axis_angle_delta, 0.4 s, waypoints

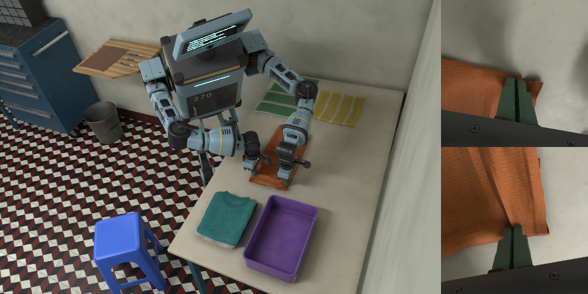R 477 61 797, 0 0 -100, 72 -69 0, 2. L 589 174 797, -1 -1 -100, 73 -69 0, 2. Base. Camera 1556 -263 2118, -70 12 -70, 30 94 -13

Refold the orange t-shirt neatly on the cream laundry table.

right position: 1.9 -1.9 0.4; rotation: -0.66 0.72 -0.22 0.2; gripper: 0.0
left position: 1.8 -1.8 0.3; rotation: 0.64 0.53 0.55 0.1; gripper: 0.0
base: 0.0 0.0 0.0
